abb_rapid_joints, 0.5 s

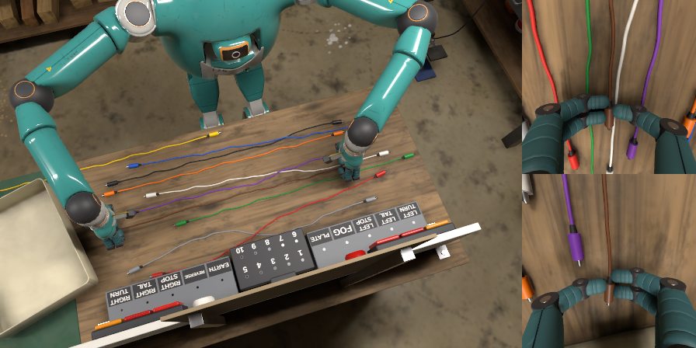R joints 81 83 -63 82 -87 82 -161, 531 -447 0, -1 0 -100, 100 -1 -1, 5, tips 0 -11 128, 12 10 129, -12 12 130. L joints 112 66 -98 95 -80 70 -130, 533 227 1, 0 0 -100, -100 1 0, 5, tips 0 13 129, 12 -8 130, -12 -10 130. Torso joints 419. Base. Camera 879 -145 1110, -33 11 -94, 29 96 1
T_ROB_R: MoveAbsJ [80.7,82.8,-63.3,81.9,-86.5,82.3,-161.2], vmax, fine, tool0;
T_ROB_R: g_MoveTo 5.2;
T_ROB_R: Set_thumb [0.0,-11.4,127.9];
T_ROB_R: Set_index [11.5,10.2,129.2];
T_ROB_R: Set_middle [-11.5,11.6,129.6];
T_ROB_L: MoveAbsJ [111.8,66.5,-97.7,95.5,-79.8,70.3,-130.3], vmax, fine, tool0;
T_ROB_L: g_MoveTo 4.6;
T_ROB_L: Set_thumb [0.0,12.6,128.7];
T_ROB_L: Set_index [11.5,-7.9,129.6];
T_ROB_L: Set_middle [-11.5,-10.4,130.3];
Set_torso [418.6];
Set_base [0.0,0.0,0.0];

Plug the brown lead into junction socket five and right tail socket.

T_ROB_R: MoveAbsJ [81.5,83.3,-62.9,82.1,-86.2,83.5,-161.1], vmax, fine, tool0;
T_ROB_R: g_MoveTo 22.9;
T_ROB_R: Set_thumb [0.0,-21.5,129.9];
T_ROB_R: Set_index [11.5,20.1,130.4];
T_ROB_R: Set_middle [-11.5,18.7,130.6];
T_ROB_L: MoveAbsJ [111.8,66.4,-97.7,95.4,-79.8,70.2,-130.3], vmax, fine, tool0;
T_ROB_L: g_MoveTo 0.0;
T_ROB_L: Set_thumb [0.0,4.4,123.6];
T_ROB_L: Set_index [11.5,-1.4,126.1];
T_ROB_L: Set_middle [-11.5,-2.3,126.5];
Set_base [-0.3,-0.1,0.0];
